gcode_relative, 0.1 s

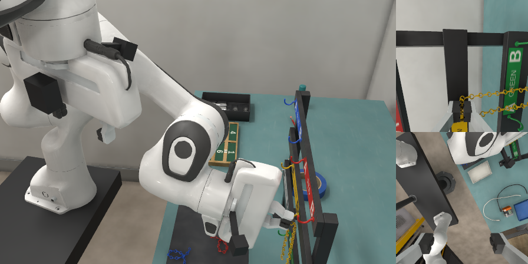R 411 -45 529, -1 3 -100, 93 -37 -2, 80. L 703 82 267, 98 -9 -17, -17 1 -99, 4. Camera 665 -428 821, -19 79 -59, 97 23 -1

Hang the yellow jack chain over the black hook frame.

T2 G91 G1 X0.0 Y0.0 Z0.0 A0.0 B0.0 C0.0 S40.4
